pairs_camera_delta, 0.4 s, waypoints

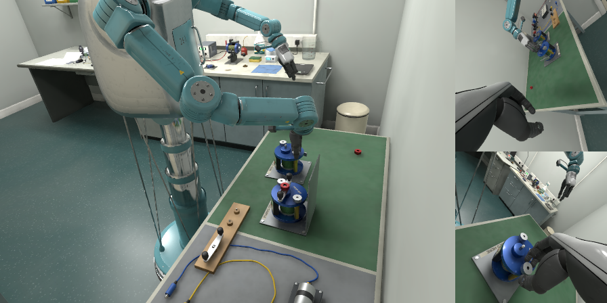R 228 1 998, 9 84 53, 21 -54 81, 26, tips 15 26 124, 24 68 125, 6 67 125. L 277 -326 1302, 41 72 56, -25 -50 83, 11, tips 16 -28 124, 16 -65 125, 6 -43 74. Base. Camera 656, -9 -84 -53

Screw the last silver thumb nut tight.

R: position x=+1 y=+1 z=+1 rotation rx=+0.1 ry=+1.1 rz=+0.7 grip=-9 thumb thumb_x=+0 thumb_y=+4 thumb_z=+0 index index_x=-1 index_y=-4 index_z=+0 middle middle_x=+0 middle_y=-5 middle_z=+0 | L: position x=+0 y=+0 z=+0 thumb thumb_x=+0 thumb_y=+0 thumb_z=+0 index index_x=+0 index_y=+1 index_z=+0 middle middle_x=+0 middle_y=+0 middle_z=-1
